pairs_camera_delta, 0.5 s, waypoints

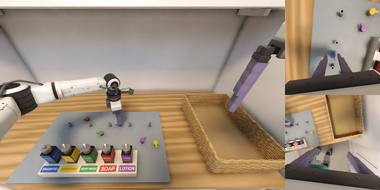R 277 38 241, 0 80 61, 94 21 -27, 128. L -138 146 653, 0 79 61, 30 58 -76, 42. Base. Head 20 37. Camera 569, 0 -80 -60

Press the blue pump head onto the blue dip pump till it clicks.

R: position x=+0 y=+0 z=+0 | L: position x=+0 y=+11 z=+7 rotation rx=+0.1 ry=+0.2 rz=+0.1 | base forward=+0 left=+0 turn_left=+0.0
